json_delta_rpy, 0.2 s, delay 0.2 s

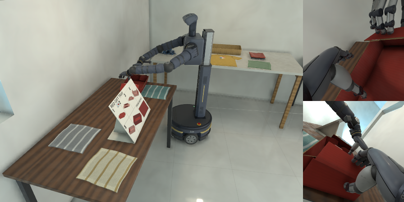R 604 171 866, 18 60 -78, 23 75 62, 60, tips 15 9 124, 21 85 125, 3 84 124, -12 85 121, -28 87 109. L 698 300 853, 20 -23 -95, -62 72 -30, 96, tips 15 13 123, 21 -101 126, 4 -107 126, -13 -107 122, -28 -102 104. Base. Camera 375 2167 1703, 4 -87 -50, -100 -3 -1

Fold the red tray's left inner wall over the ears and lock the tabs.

{"right": {"middle": {"middle_x": 0.3, "middle_y": 1.0, "middle_z": 1.1}}, "left": {"position": {"x": -18.5, "y": 5.2, "z": 8.1}, "rotation": {"roll": 2.7, "pitch": 2.8, "yaw": 4.8}}}
